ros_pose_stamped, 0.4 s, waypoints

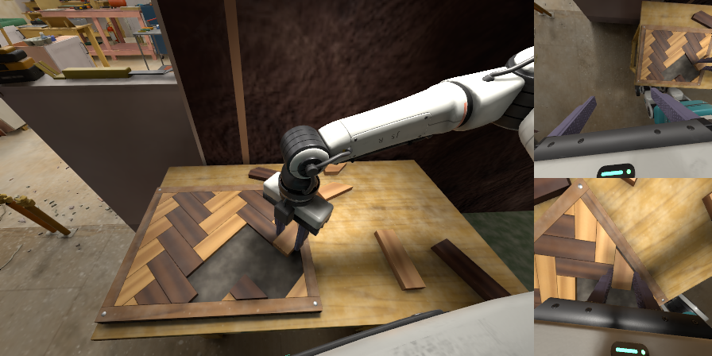R 351 -126 54, -1 0 -100, -84 -55 1, 45. L 360 377 449, 0 0 -100, 0 -100 0, 128. Base. Head -14 46. Camera 148 -19 489, 67 -17 -72, -24 -97 0
right_pose: {position: {x: 0.3508, y: -0.1262, z: 0.0535}, orientation: {x: 0.880, y: -0.475, z: -0.002, w: 0.002}}
right_gripper: {position: 0.0449}
left_pose: {position: {x: 0.3601, y: 0.3772, z: 0.4490}, orientation: {x: 1.000, y: 0.000, z: 0.000, w: 0.000}}
left_gripper: {position: 0.1280}
base: {forward: 0.0000, left: 0.0000, turn_left: 0.000}
head: {pan: -0.244, tilt: 0.802}

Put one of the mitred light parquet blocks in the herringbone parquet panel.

right_pose: {position: {x: 0.3527, y: -0.1283, z: 0.0432}, orientation: {x: 0.879, y: -0.476, z: -0.002, w: 0.002}}
right_gripper: {position: 0.0351}
